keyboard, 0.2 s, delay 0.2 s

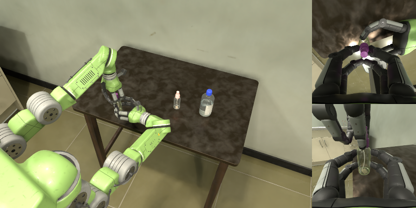R -182 975 868, -82 5 57, 57 0 82, 27, tips 18 -21 146, 18 22 146, -18 21 146, -18 -21 146. L -199 928 859, 0 100 0, 72 0 -70, 17, tips 18 16 146, 18 -17 146, -18 -6 142, -18 6 142. Camera 1074, 0 74 67, 100 0 0

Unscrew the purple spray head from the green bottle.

R> x15 L> d2 s2 q8 x17 thumb 0 -2 0 index 0 1 -1 middle 0 1 -1 ring 0 -1 -1
